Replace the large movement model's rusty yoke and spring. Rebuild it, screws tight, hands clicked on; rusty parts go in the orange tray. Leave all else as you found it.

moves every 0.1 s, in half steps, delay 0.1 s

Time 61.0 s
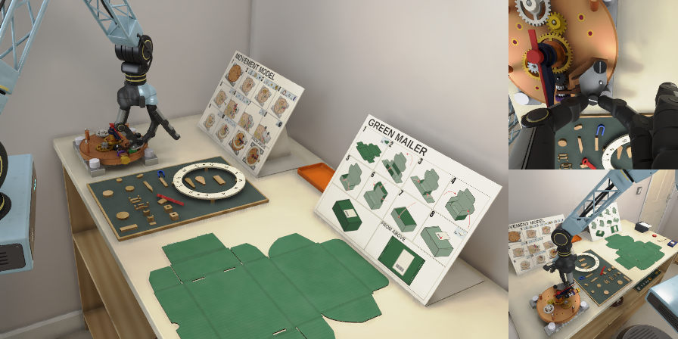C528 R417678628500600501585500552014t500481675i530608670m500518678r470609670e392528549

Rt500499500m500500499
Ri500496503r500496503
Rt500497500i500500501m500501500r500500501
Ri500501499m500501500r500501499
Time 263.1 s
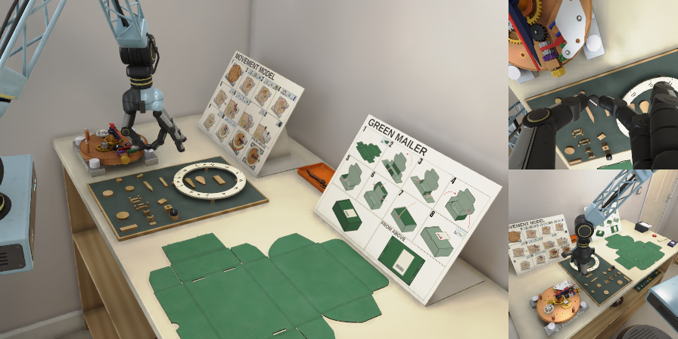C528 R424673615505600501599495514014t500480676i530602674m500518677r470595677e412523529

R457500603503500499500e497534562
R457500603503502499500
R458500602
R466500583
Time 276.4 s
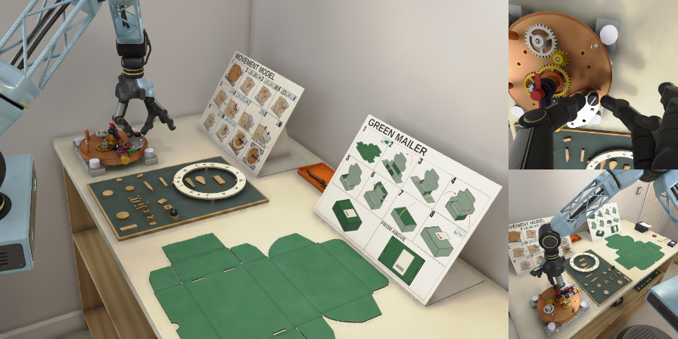C528 R413678641500600500571500570023t500476675i530608669m500522678r470609669e421541548

R502502501499398502500t500502501i500517488m500495500r500516488e551528488
R503500499499400502500t500504501m500494500
R501500498500410500500t500504500
R498500499500444500500t500506500m500494500
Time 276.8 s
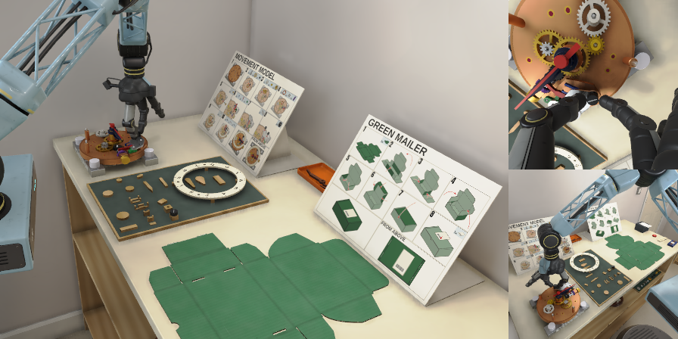C528 R414678641500600500511500599017t500478676i530624658m500519679r470622660e430546546

R497502501500488500500t500504498i500499500m500493497
R500502500500540500500t500510496i500496503m500482492r500499501e489494504
R500502500500578500500t500517493i500493506m500474487r500495504
R499500497500598500500t500518492i500492506m500473487r500491507
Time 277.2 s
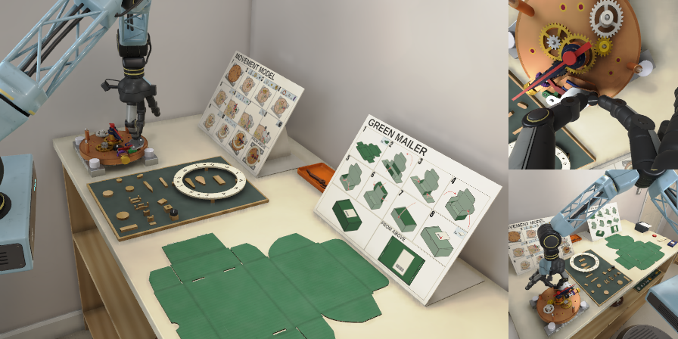C528 R413678642500600500527500596014t500480676i530621660m500517678r470621661e429546546

R499500497500604500500i500492506m500473487r500491507
R498500499500604500500i500492506r500492506e454476510
R498498499500604500500i500492505r500492505
R498498499500602500500t500517493i500492505r500493504
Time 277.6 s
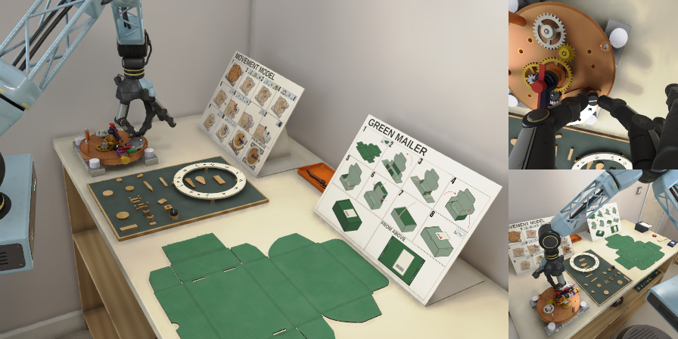C528 R413679641500600500584500554013t500480675i530612667m500517678r470610669e419541548

R497498501500602500500i500492505r500494503
R497498501500602500500i500492505r500493504e455484513
R497498501500604500500i500492505r500492504
R499498502500604500500i500492504r500493504
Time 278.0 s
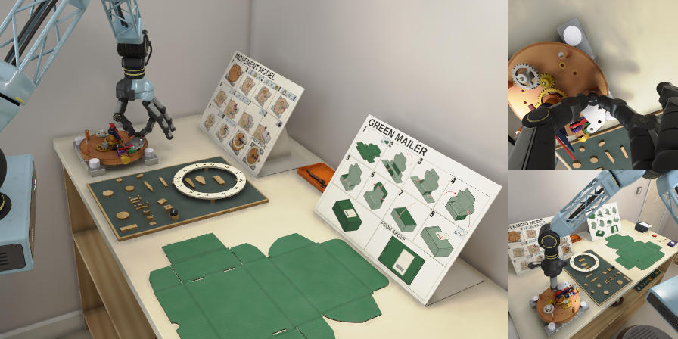C528 R413679641499600500599501484013t500480675i530602673m500517678r470602673e410537551

R498498504501582498500t500509497i500498501m500486495r500499500
R498496504501542498500t500501500i500505497m500499500r500505497
R499496502500490500500t500499500i500506497m500501500e508502497
R500498500500440500500r500504498e533508490
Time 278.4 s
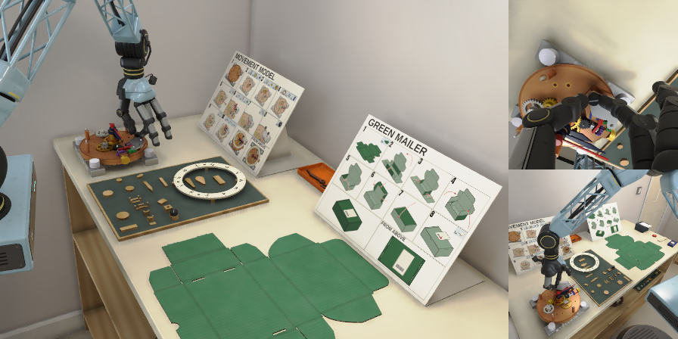C528 R413678642500600500588500453016t500480675i530602673m500520679r470602672e405536552

R500500500500408500500t500498500m500499499
R498500499500396500500t500498500
R498500499500394500500t500496500m500502499
R501500498500396500500t500498500e552518486
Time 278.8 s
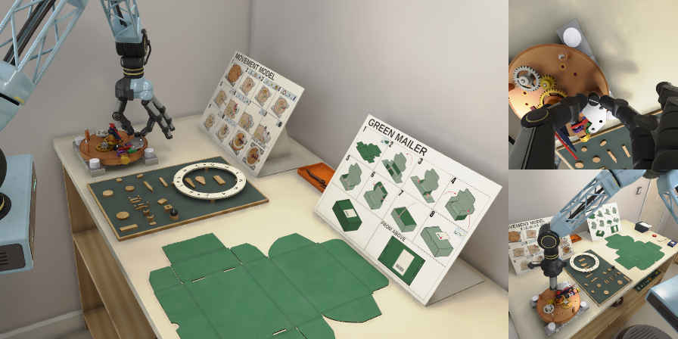C528 R413678642500600500598500519019t500478675i530604672m500520678r470604672e413538550

R501500498500396500500
R503500499500398500500
R503500499500398500500i500508495m500501500r500508495
R500500500499398502500t500502500i500521485m500498500r500521485e552528486
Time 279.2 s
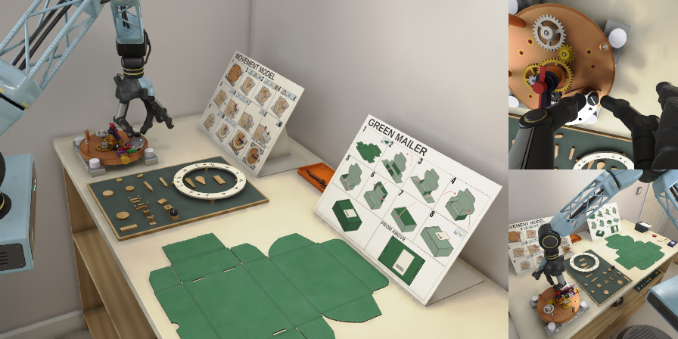C528 R413678641501600500561500579022t500477675i530605671m500522678r470605671e423542547

R500500500499398502500t500504500m500496500
R502502501499404502500
R500502500500436500500t500501500m500496500r500504496
R500502500500478500500t500499500m500496500
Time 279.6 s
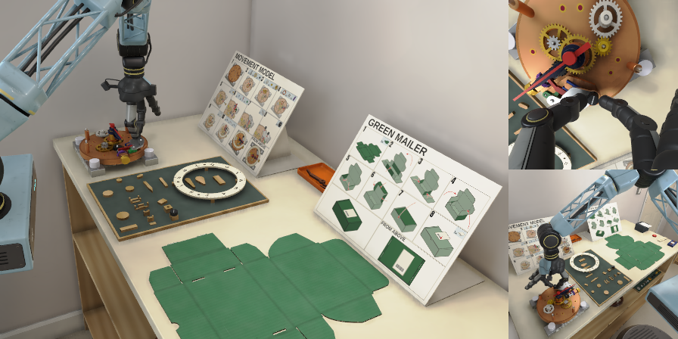C528 R413678642500600500503500600016t500479676i530624657m500519678r470624657e432547546

R500502500500532500500t500505498i500499501m500493497r500499501
R500502500500574500500t500513495i500496504m500483493r500493506e473484506
R499500497500596500500t500519492i500491507m500475488
R499500497500602500500t500518493i500491507r500493506
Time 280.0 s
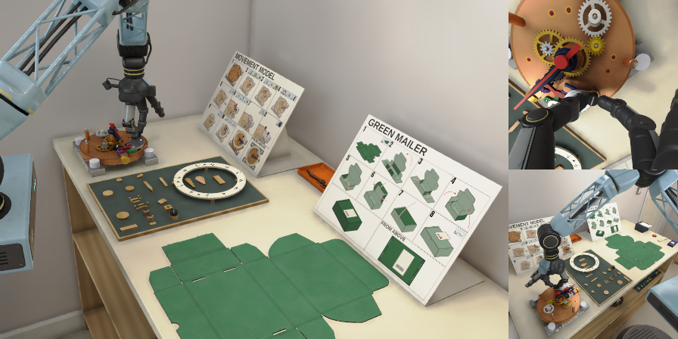C528 R413678642500600500541500591013t500480675i530621661m500517677r470620661e427545547

R498500499500602500500i500492506r500492506
R498500499500602500500i500492506r500492506e456478511
R498498499500604500500i500492505m500475489r500492506
R500500500500604500500i500492505r500492505
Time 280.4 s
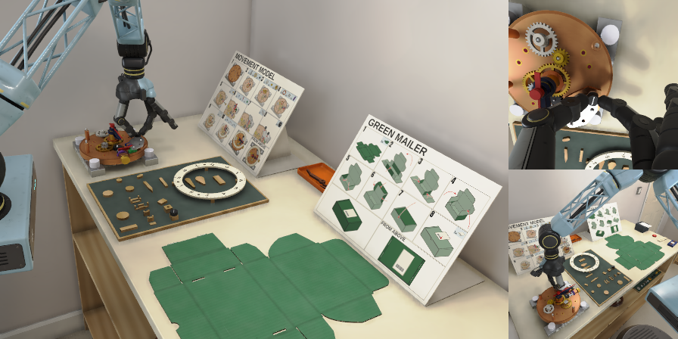C528 R413678641499600500591501541013t500481675i530610668m500517677r470611668e418540549

R497500501500602500500i500492505e452482514
R499498502500602500500i500492505r500497501
R499498502498602499500i500492504r500496502e454486515
R499498502499588497500t500510497i500497501m500484494r500498501
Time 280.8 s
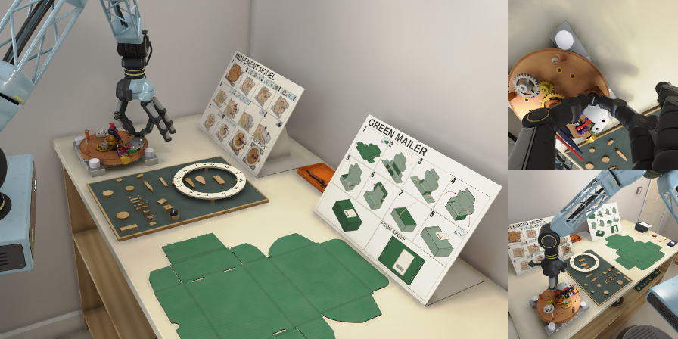C528 R413678641499600500595501470013t500481675i530601674m500517677r470605671e408537551

R499498502501550498500t500502499i500504498m500497499r500500501
R499496502t500499500i500506497m500501500r500502499
R499498502500502500500
Rt500499500r500501499
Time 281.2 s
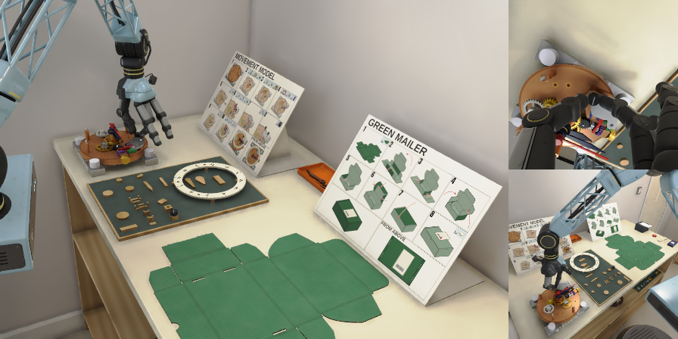C528 R413678642500600500586500449016t500480675i530604672m500520678r470604673e405535552

Rt500498500i500501499m500500499
Rm500500499
R500500500500496500500
R500500500500466500500
R501500498500428500500e536510487
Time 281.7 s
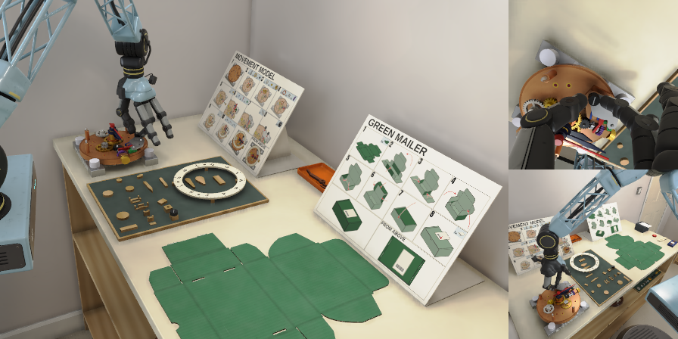C528 R413678642500600500587500451019t500478675i530605671m500521677r470602674e406536552

R501500498500404500500
R501500498500398500500
R499498497500396500500t500499500i500506496m500501500r500507495
R499500497499396502500t500498500i500513492r500517488e553518484
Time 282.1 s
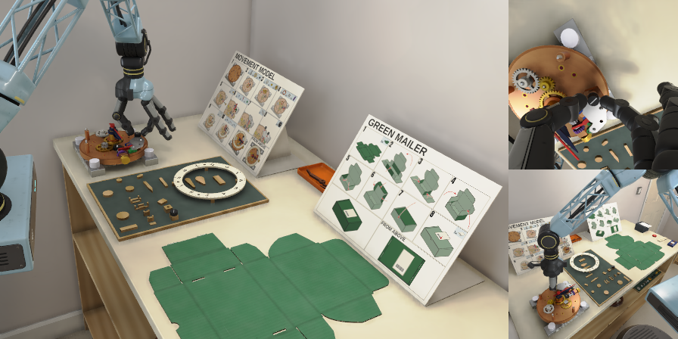C528 R413678642500600500599500515019t500478675i530605671m500521677r470602674e414538550

R501500498499396502500i500514490m500502501r500514490
R502500501499398502500t500498501i500511491r500513491
R500500500502398501500i500507493r500513489
R500500500502398501500t500503500m500497500e549528487
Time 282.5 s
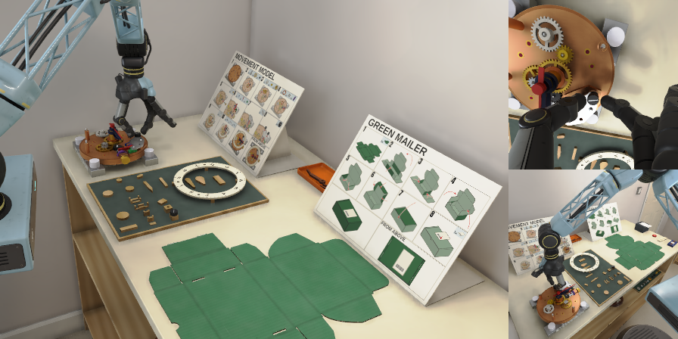C528 R413678642500600500564500577023t500476676i530617664m500522678r470614666e424543547

R503500499500400500500t500505500m500495500
R502502501500414500500m500495500
R500502500500448500500t500505500m500495500
R500502500500492500500t500499500m500495500
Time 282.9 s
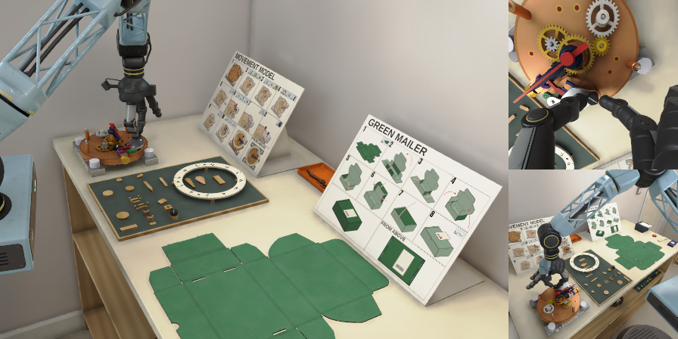C528 R413678642500600500504500600016t500479676i530619662m500519678r470620661e432547545

R500502500500544500500t500505498i500505495m500493497r500504496e487492505
R500502500500582500500t500511495i500502498m500483492r500501499
R501502498500600500500t500518492i500498502m500474487r500497503
R498500499500604500500t500518493i500495504r500494505
